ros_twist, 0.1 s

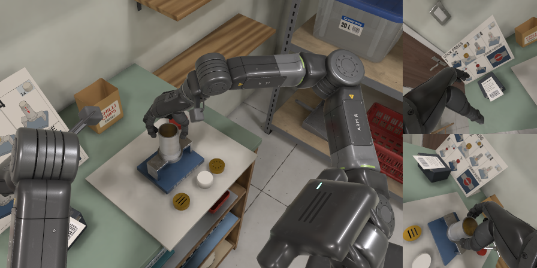R 558 -242 156, 0 0 -100, 94 34 0, 58, tips 15 10 124, 24 83 125, 7 83 125, -10 41 65, -21 39 59. L 601 91 298, 0 0 -100, -100 0 0, 96, tips 15 12 123, 21 -106 124, 4 -106 125, -13 -107 122, -28 -104 102. Base. Camera 199 253 858, 31 -58 -76, -87 -49 2

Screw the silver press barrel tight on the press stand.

right_twist: {linear: {x: 0.004, y: 0.002, z: 0.004}, angular: {x: 0.00, y: 0.00, z: 0.00}}
right_gripper: {position: 0.058}
right_thumb: {thumb_x: 0.000, thumb_y: 0.000, thumb_z: 0.000}
right_index: {index_x: 0.000, index_y: 0.000, index_z: 0.000}
right_middle: {middle_x: 0.000, middle_y: 0.000, middle_z: 0.000}
right_ring: {ring_x: 0.000, ring_y: 0.000, ring_z: 0.000}
right_little: {little_x: 0.000, little_y: 0.000, little_z: 0.000}
left_twist: {linear: {x: 0.000, y: 0.000, z: 0.000}, angular: {x: 0.00, y: 0.00, z: 0.00}}
left_gripper: {position: 0.096}
left_thumb: {thumb_x: 0.000, thumb_y: 0.000, thumb_z: 0.000}
left_index: {index_x: 0.000, index_y: 0.000, index_z: 0.000}
left_middle: {middle_x: 0.000, middle_y: 0.000, middle_z: 0.000}
left_ring: {ring_x: 0.000, ring_y: 0.000, ring_z: 0.000}
left_little: {little_x: 0.000, little_y: 0.000, little_z: 0.000}
cmd_vel: {linear: {x: 0.000, y: 0.000}, angular: {z: 0.00}}
